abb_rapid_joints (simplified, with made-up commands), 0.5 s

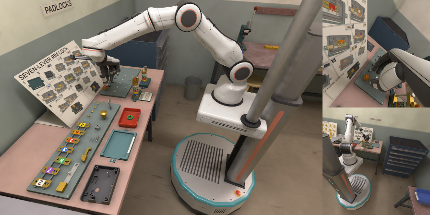R joints -24 45 70 -67 89 83, 735 145 899, 0 -4 -100, 32 -95 4, 29, tips 21 42 177, 34 91 178, 9 92 178, -14 57 93, -30 56 84. Torso joints 476. Base. Camera 142 845 1443, 26 -72 -65, -93 -36 3
MoveAbsJ [-24.1,44.8,69.6,-66.6,88.9,83.3], v10, fine, tool0;
g_MoveTo 28.6;
Set_thumb [21.1,41.5,176.8];
Set_index [33.7,91.3,177.7];
Set_middle [9.3,91.6,178.3];
Set_ring [-13.9,57.3,93.5];
Set_little [-30.0,55.7,84.5];
Set_torso [476.3];
Set_base [0.0,0.0,0.0];

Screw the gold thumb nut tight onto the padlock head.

MoveAbsJ [-24.5,45.0,70.6,-65.6,81.9,81.9], v50, fine, tool0;
g_MoveTo 28.8;
Set_thumb [21.1,41.3,176.8];
Set_index [33.7,90.6,177.7];
Set_middle [9.3,91.5,178.3];
Set_ring [-14.0,57.3,92.8];
Set_little [-30.4,55.8,84.8];
Set_base [-0.3,-0.2,0.0];
